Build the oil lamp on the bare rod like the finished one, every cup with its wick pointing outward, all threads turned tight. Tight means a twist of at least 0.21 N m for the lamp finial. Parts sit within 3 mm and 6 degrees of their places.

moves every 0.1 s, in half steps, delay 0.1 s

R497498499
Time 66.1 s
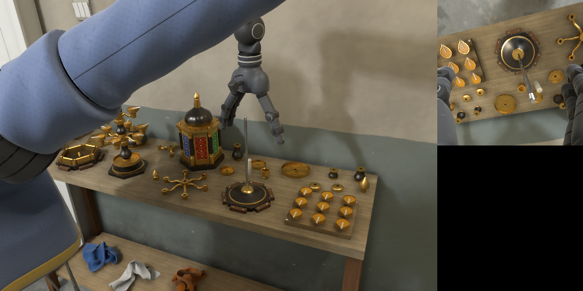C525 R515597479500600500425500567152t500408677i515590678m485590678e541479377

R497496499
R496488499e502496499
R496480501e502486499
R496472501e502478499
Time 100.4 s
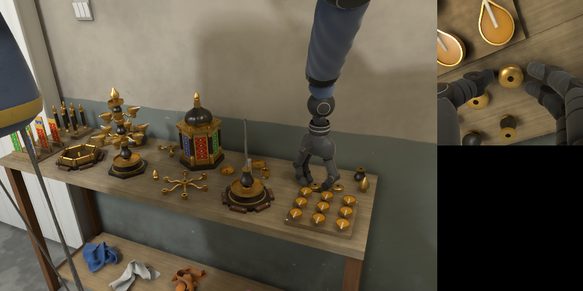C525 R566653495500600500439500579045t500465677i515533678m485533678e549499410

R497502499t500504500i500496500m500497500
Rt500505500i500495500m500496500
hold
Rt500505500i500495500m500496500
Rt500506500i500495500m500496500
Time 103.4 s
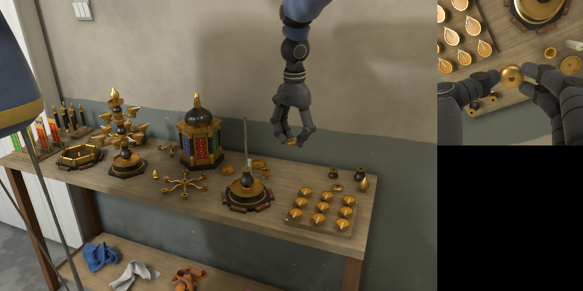C525 R545611496501600501439500579026t500475676i515524677m485524678e555475399

R430406505
R432406506
R434410503499498503500e496458508
R442422503e496462508
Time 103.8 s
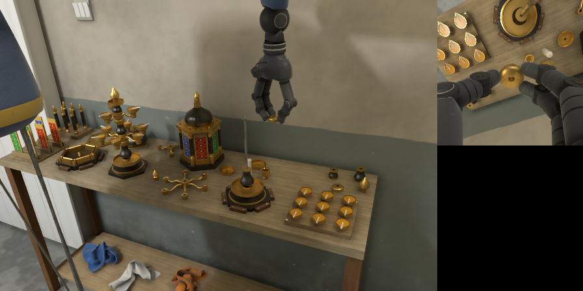C525 R532591497501600501438500579026t500475676i515524677m485524678e555465399

R455440505e496472508
R473466503
hold
hold
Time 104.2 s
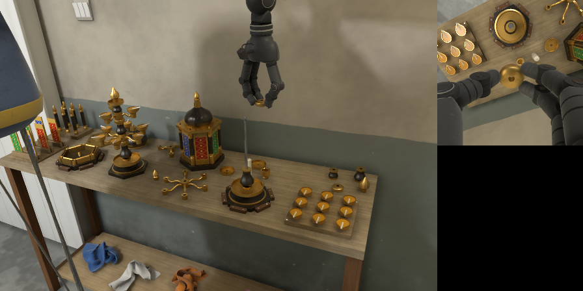C525 R524581497500600500438500578026t500475676i515524677m485524678e555458400

hold
hold
hold
R494496500
hold
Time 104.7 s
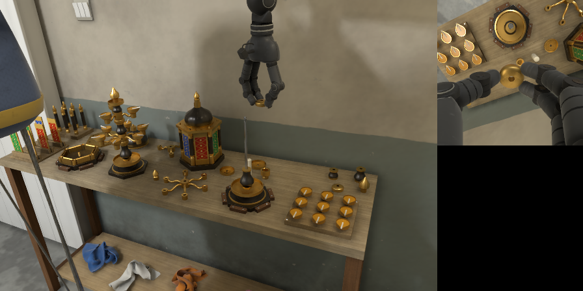C525 R524581497500600500438500578026t500475676i515524677m485524678e555458400

hold
hold
R489498493
R480498484
R470500474502500499500
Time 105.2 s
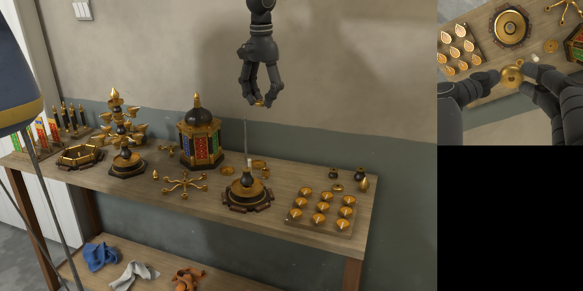C525 R524581497500600500438500578026t500475676i515524677m485524678e555458400

R463500466
R458502462
R456502462e505504477
R464500470500502500500e502502487
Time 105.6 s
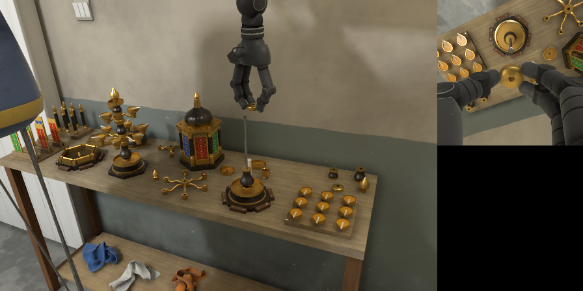C525 R517582490500600501438499578026t500475676i515524677m485524678e555460395

R474500479
R486504490500500500500
R492514494
R497512499
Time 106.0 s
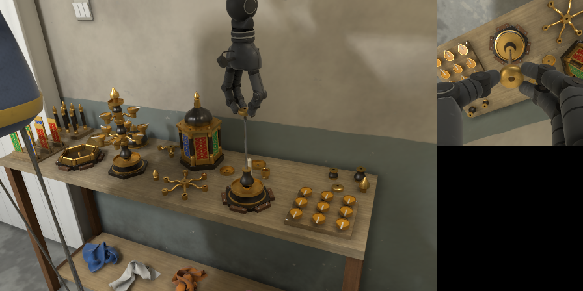C525 R512583485501600501438499579026t500475676i515524677m485524678e556460394

R498508501
R498504501
hold
Rt500512496m500489496
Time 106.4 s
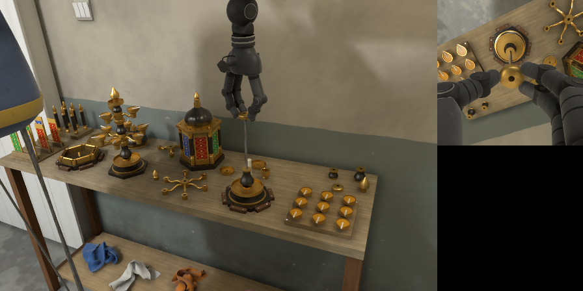C525 R512586485500600501438499579026t500475676i515524677m485524678e556462394

R496496499
R496500499
R496518499503500497500
R497540499506500494500
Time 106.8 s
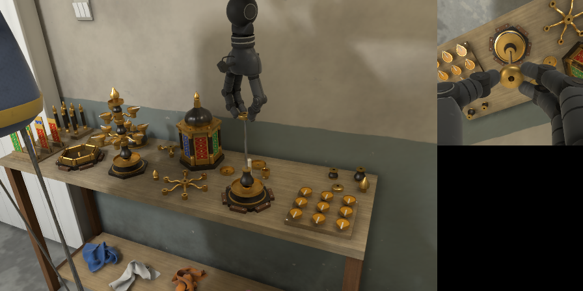C525 R512586485500600501438499579026t500475676i515524677m485523677e556462394

R496554495515500489500
R494556496526500483500e507544460
R491558492531498479500e507550451
R494558494531498479500e506554449
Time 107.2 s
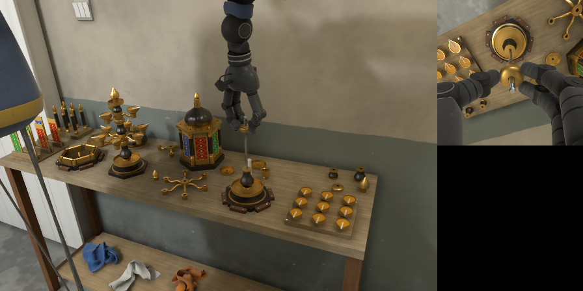C525 R512597485508599511438496578026t500475676i515524677m485523677e557469391

R494556496522500484500
R495560497514500491500i500489497m500494499
R496560499507500496500
R497558499e497542491
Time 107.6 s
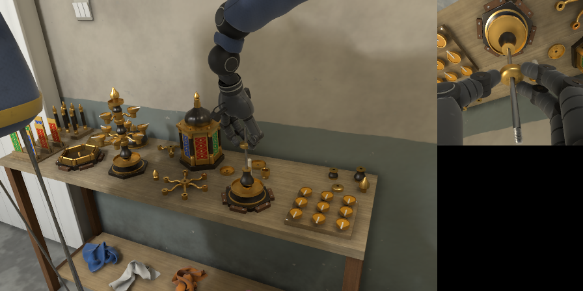C525 R511610485519595527437491577023t500476676i515524678m485520676e557480385

R497554499e497534497
R497552499e497532497
R497540499
R497526499
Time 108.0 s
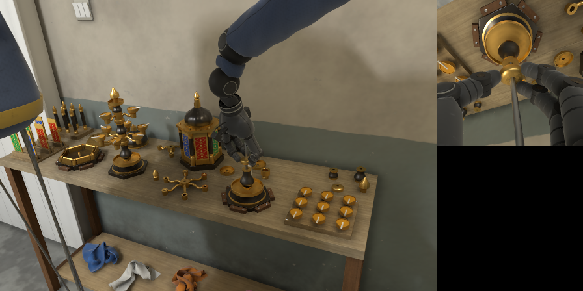C525 R511621485520594528437490577023t500476676i515524678m485520677e556488386

R496512499
hold
hold
hold
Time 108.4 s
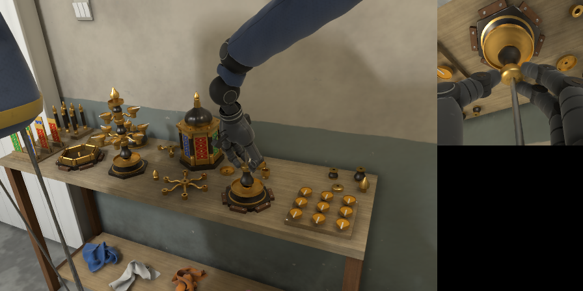C525 R511626485520594528437490577023t500476676i515524678m485520677e556490386

Rt500506498i500494498m500497499
Rt500501500i500499500m500500501
Rt500498500i500501500m500502500
Rt500497500i500503500m500503500
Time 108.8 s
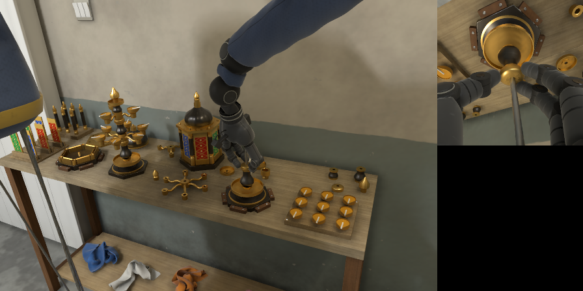C525 R511626485519594528437490577025t500475676i515525678m485520677e556490385

Rt500496500i500504500m500505500
Rt500492500i500508500m500512500
Rm500513501
Rm500509501
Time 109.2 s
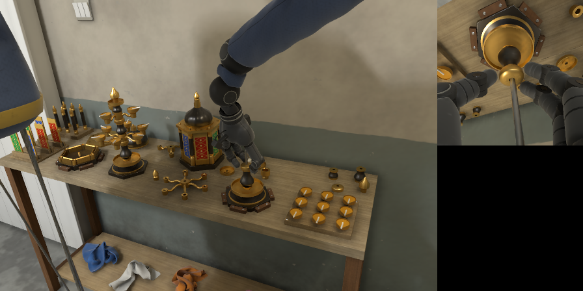C525 R511627485519594528437490577038t500468676i515531678m485528677e556491386

Rm500503500
hold
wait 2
R493474498i500499500m500501501
R482452496498496501500t500503499i500497499m500498500
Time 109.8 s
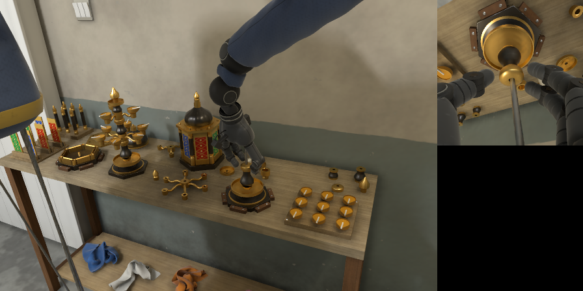C525 R511626484519594528437490577045t500466676i515533678m485533677e556491386

R451454493493482504500t500502500i500497500m500498500
R420474495485470507500t500502500i500498500e497482541
R404498515484464508500t500507499i500494499m500494499e490492577
R403518539483464506500t500500501i500499500m500499500e478508609
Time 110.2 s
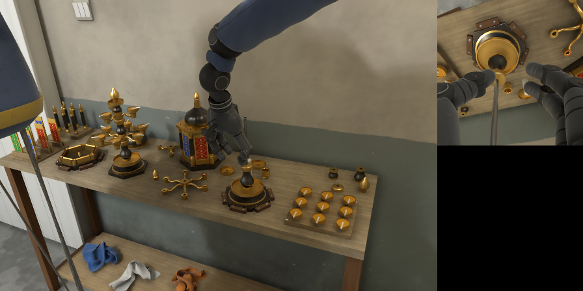C525 R499619483512596525426492567040t500468676i515531678m485532678e556486389

R407532555481464506500t500504499i500496499m500496499e471520620
R410536560483466506500t500498501i500502501m500501501e461524623
R413538561482466504500i500501501m500500501e457524622
R417542560484466501500e446532622
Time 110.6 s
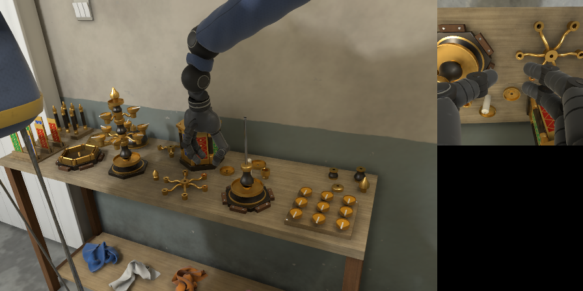C525 R480626495503599514412496547036t500470676i515528678m485529678e550489414

R421546560484466501500e436532623
R428550556483466499500
R445550544487476500500
R465546527494486500500
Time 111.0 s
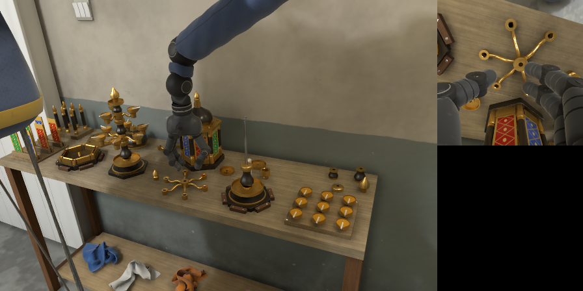C525 R464637507500600502403500524037t500469676i515529678m485529678e537495441

R483526512
hold
R497498499
hold
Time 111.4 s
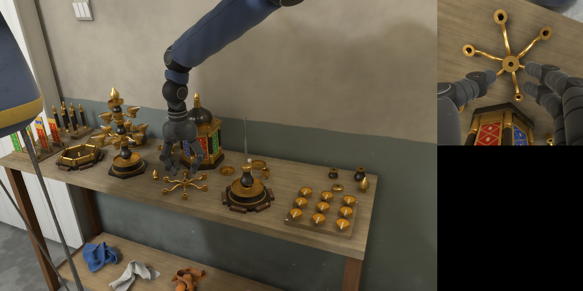C525 R461642509500600500402500520037t500469676i515529678m485529678e532500448

hold
hold
R500498500
hold
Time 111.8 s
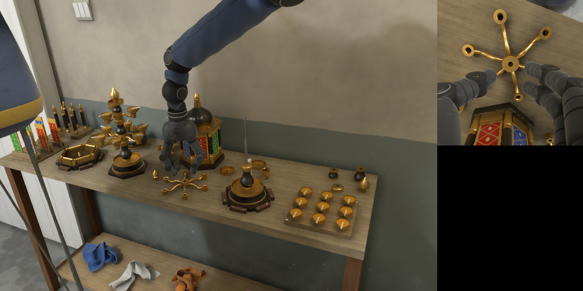C525 R461642510500600501402500520037t500469676i515529678m485529678e532500448

hold
hold
R496516499498500501500
R494534500
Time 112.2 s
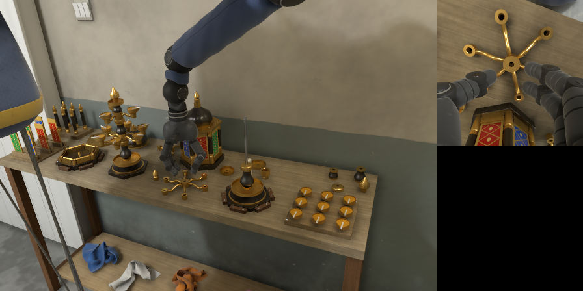C525 R462642509500600501402500520037t500469676i515529678m485529678e532500448

R495540497e487526506
R497534499
R497528499
R497522499
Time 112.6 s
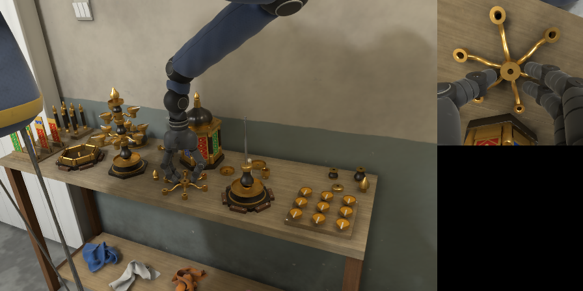C525 R461651509500600499402500520037t500469676i515529678m485529678e530505449

R498510501
hold
R497500499499500498500
Rt500504500i500496500m500496500
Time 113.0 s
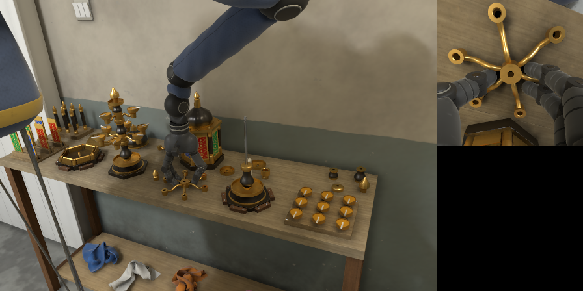C525 R461653509500600500402500520037t500469676i515529678m485529678e529507448

Ri500495500m500495500
Rt500505500i500495500
Rt500499500i500495500m500495500
Ri500494500m500495500
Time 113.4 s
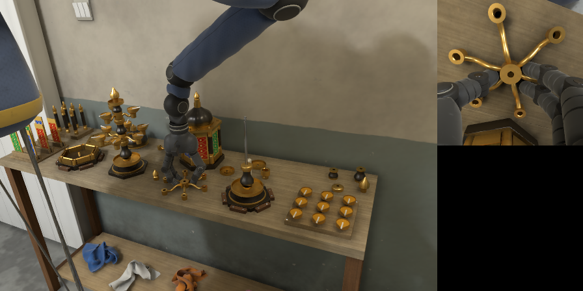C525 R461653509500600500402500520031t500472677i515527678m485525678e529507449

Ri500499500m500495500
Rm500495500
Rm500495500
Ri500499500m500499500
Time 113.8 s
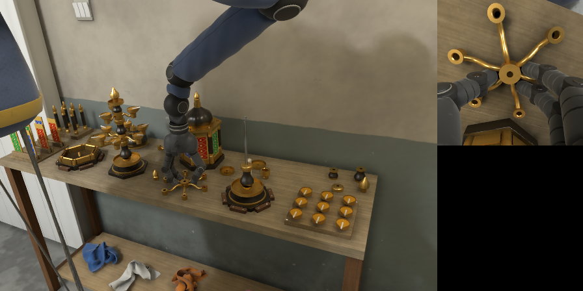C525 R461653509500600499402500520030t500470677i515526678m485519678e529507449

Rt500504499i500496499m500498499
Rt500508498i500494498m500496498
Rt500510498i500492498m500494498
Rt500508498
Rt500508498m500493498
Ri500492498
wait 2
R498480501
R499458498
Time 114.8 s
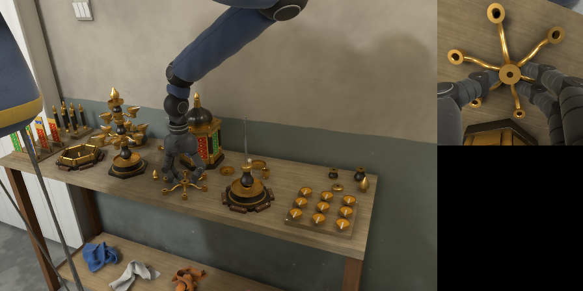C525 R461653509500600499402500520026t500472676i515524678m485518678e529507449

R502436493
R507420483e528446482
R520410477e533434474
R533404478e535430467
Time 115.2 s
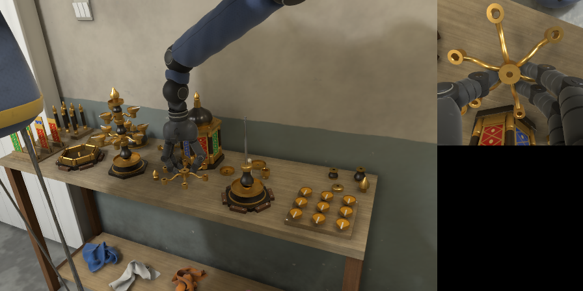C525 R463639507500600500402500520026t500472676i515523678m485518678e533500447

R543404483e538430458
R547406488e536432456
R549408496e532432458
R552408499e528430459
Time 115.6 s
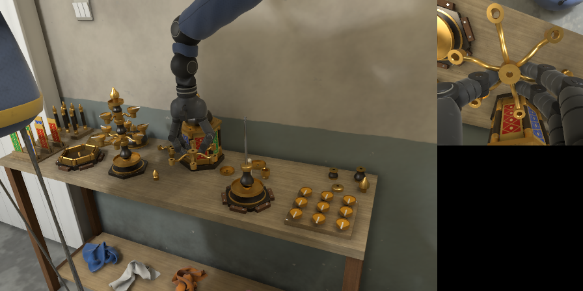C525 R472620503500600500402500520026t500472676i515523678m485518678e540485438

R554410503e526432458
R557410506e523438456
R559412506e519440458
R561414507e519440456
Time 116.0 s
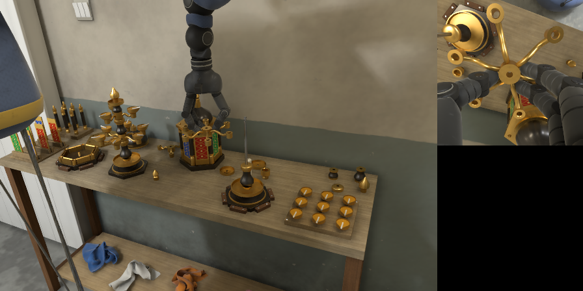C525 R485601504500600500402500520026t500472676i515523678m485518678e545470429

R565416505e515444457
R566422503e514452455
R576432500e516458448
R582448498e515470451
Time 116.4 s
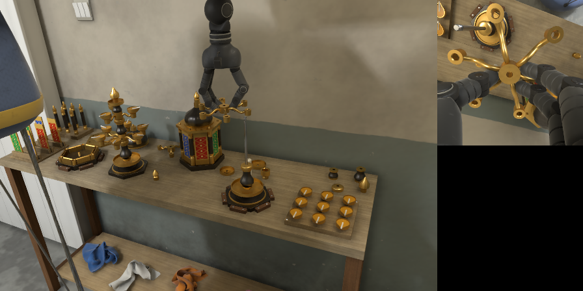C525 R499585504500600500402500520026t500472676i515523678m485518678e549458420

R573476499e513490462
R555498500e508504478
R530506502e503504491
hold
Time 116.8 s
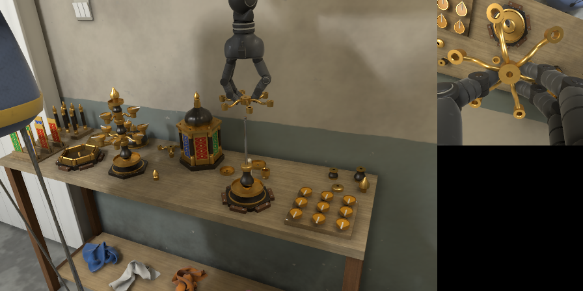C525 R514581504500600499402500520026t500472677i515523678m485518678e551454412

hold
hold
hold
hold
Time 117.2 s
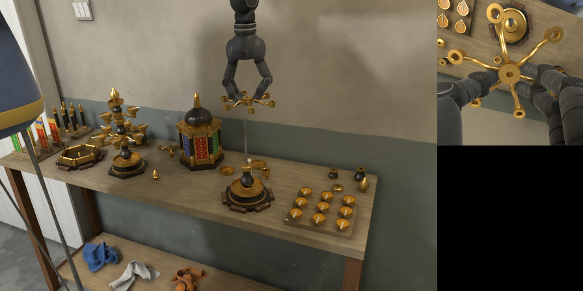C525 R514581504500600499402500520026t500472677i515523678m485518678e551454412

R497498491
R493498479i500494498
R490498463
R488500453500498500500
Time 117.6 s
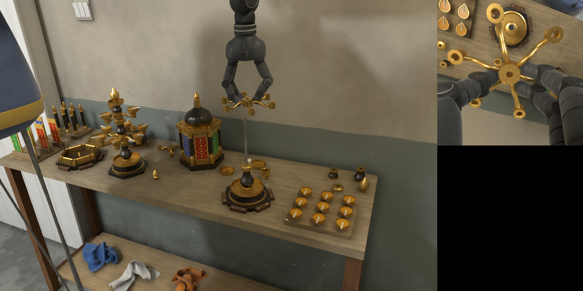C525 R514582501500600499402501520026t500472677i515523678m485518678e552454410

R488500447
R487500448498498501500
R487500456e506498473
R492500469497498499500e504498482
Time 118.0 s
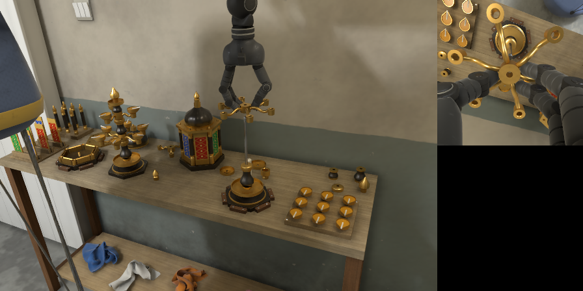C525 R512582491500600499402500519026t500472677i515523678m485518678e554455402

R495504485e503504491
R497510497
R496512501
R496508501
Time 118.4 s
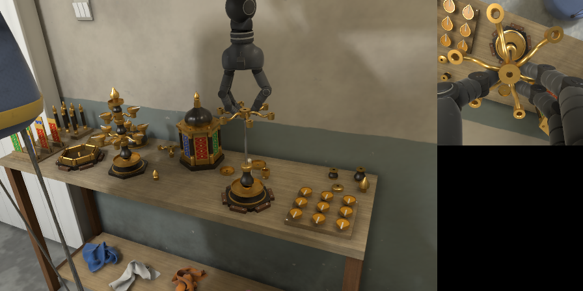C525 R512585488501600498402501518026t500472677i515523678m485518678e554456400

R496504499
hold
hold
hold
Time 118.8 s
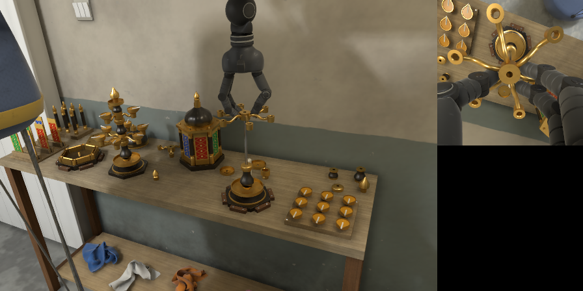C525 R511586488501600498402501518026t500472677i515523678m485518678e554457400

R497516499503500501500
R497540499509500501500
R498554494520500502500
R497554492533500504500e519558405
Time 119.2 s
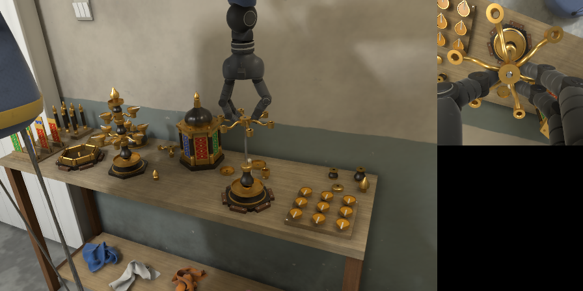C525 R511592488500600502402500518026t500472677i515523678m485518678e555460399

R499552490539498504500t500509497i500495499e518562378
R499552490539498504500e512566373
R497556492535500505500e504570387
R498554494528500503500e500558411
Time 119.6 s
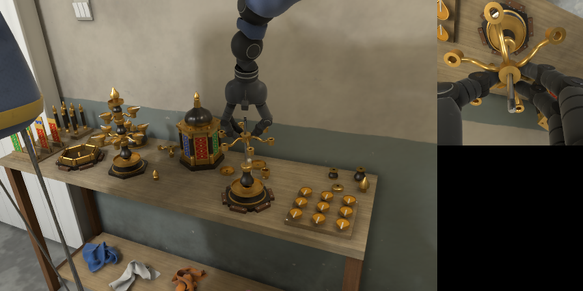C525 R511604487497596527402493516025t500473676i515523678m485518678e558472378

R498558494518500502500e497550446
R497558497
R497554499
R497544499
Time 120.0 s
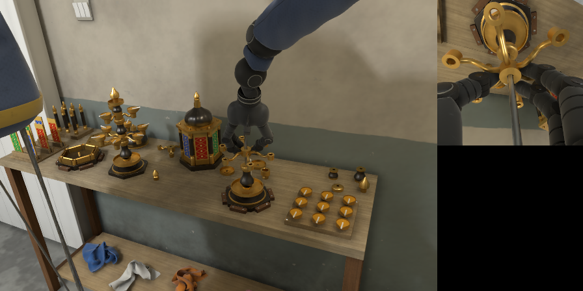C525 R512616487496593536402490515025t500473676i515523678m485518678e557482369

R497532497
R497524497
R497514497
R497504497
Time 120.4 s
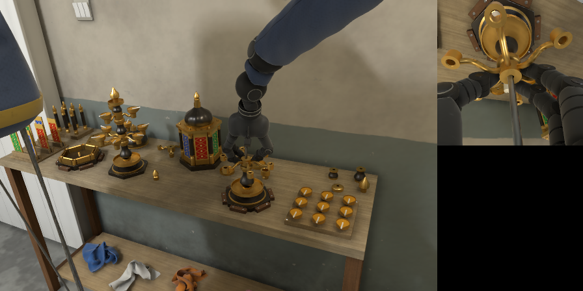C525 R512622487496593537402489515025t500474676i515524678m485518678e557487369

hold
hold
R497504497500498500500
Ri500493498m500493498
R497504499500498500500
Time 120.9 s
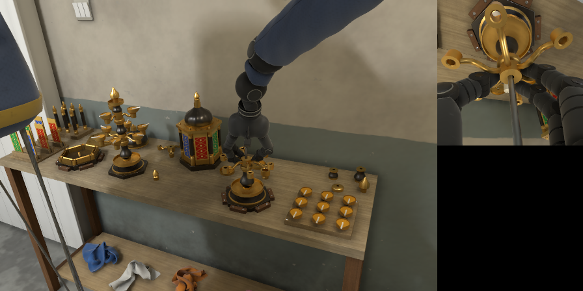C525 R512622487496593537402490514025t500474676i515524678m485518678e557487369

Rt500505499i500495499m500494499
Rt500502500i500498500m500498500
Rt500499500i500501500m500501500
Rt500498500i500502500m500502500
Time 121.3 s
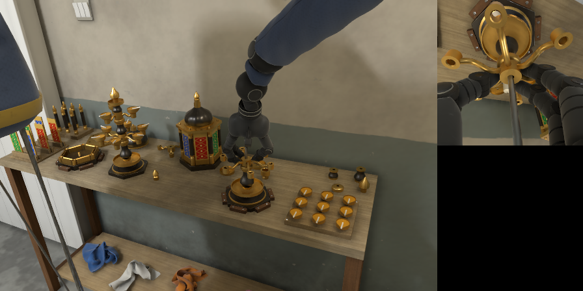C525 R512622487495593537401490514025t500473676i515524678m485518678e557487369

Rt500496500i500503500m500503500
R496502499t500495500i500504500m500504500
Rt500492501i500507500m500513500
Rt500492501m500516500
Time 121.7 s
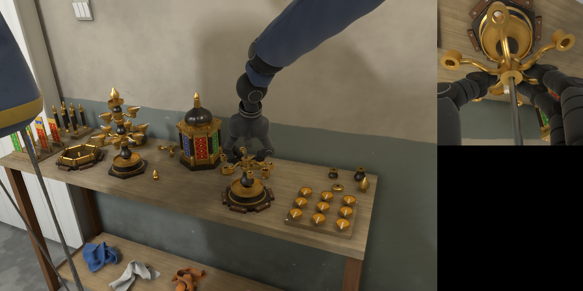C525 R512623487495593537401489514032t500469676i515528678m485521678e557488369

Rt500493501i500503500m500515500
Rm500511500
Rt500502500m500504500
Rt500504499i500497499m500498500
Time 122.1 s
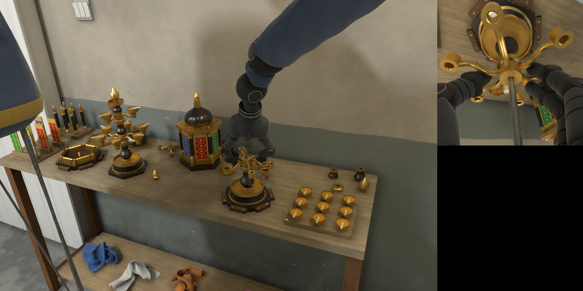C525 R512623487495593537401489514049t500462677i515533678m485534678e557488369

Rt500508499i500495499m500494500
Rt500510498i500492498m500492499
Rm500492499
Ri500497499
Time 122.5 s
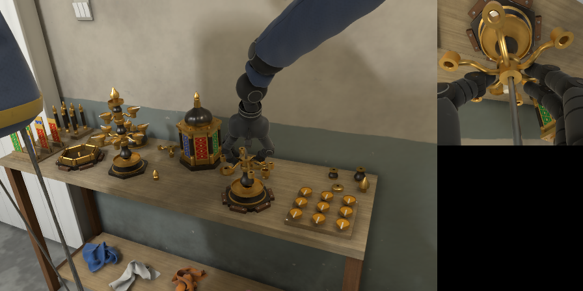C525 R512623487495593537402489514037t500469676i515528677m485530677e557488369

Rt500504499i500496500m500496500
Rt500505499i500496500m500497500
Rt500505499i500495500m500496500
R495498497499502498500t500506499i500495499
R495498497501504497500t500506499i500495499
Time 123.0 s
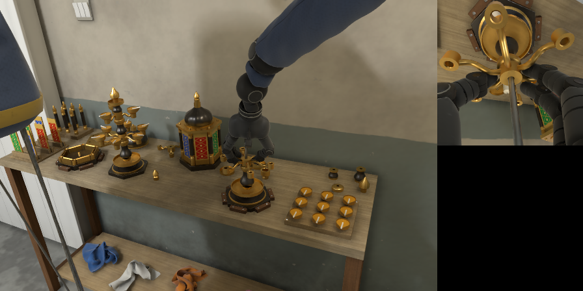C525 R512623487495593537402489514032t500470676i515525677m485525677e557488369

R495498497500504500500t500506499i500494499m500498500
R497498497500502500500t500505499i500496499
Rt500501500i500499500m500500499
Rt500499500i500501500m500502500
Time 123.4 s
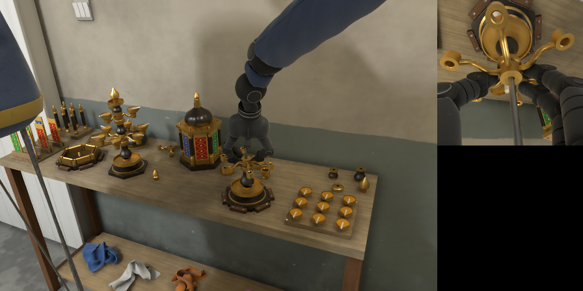C525 R512623487496593537402490516030t500471676i515525678m485523677e557488369

Rt500497500i500502500m500503500
Rt500496500i500503500m500505501
hold
Ri500502500
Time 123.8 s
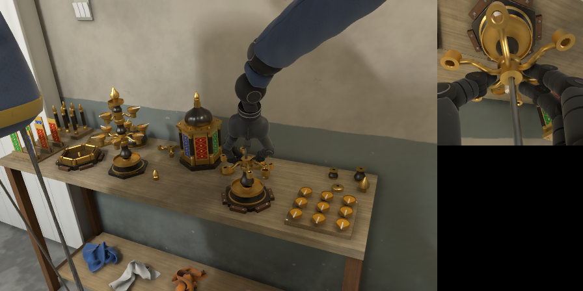C525 R512623487496593538402490516034t500469676i515527678m485524677e557488369

Rm500504501
Rm500504501
Ri500501500m500505501
hold
Rt500499499m500505500
Ri500501499
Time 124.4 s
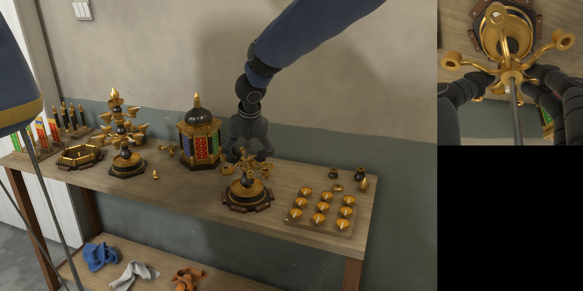C525 R512623487496593538402490516039t500467676i515529678m485527677e557488369

hold
R495486497m500503501
R496472499t500501501i500500501m500503502e503480497
R494454502t500502501m500501501
R498438511t500502501m500499500
